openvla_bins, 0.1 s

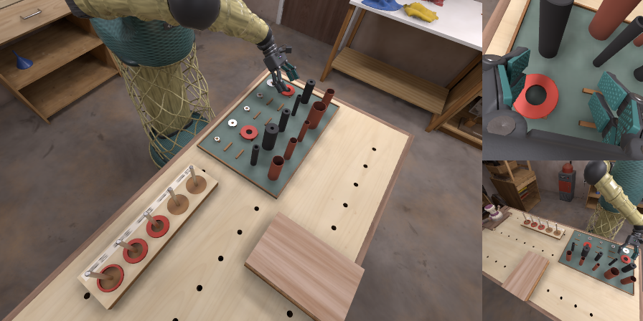R 209 -342 1041, 55 74 38, -61 67 -43, 86. Base. Camera 1697, 4 -51 -86

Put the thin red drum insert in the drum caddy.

131 124 132 128 128 127 195 128 128 128
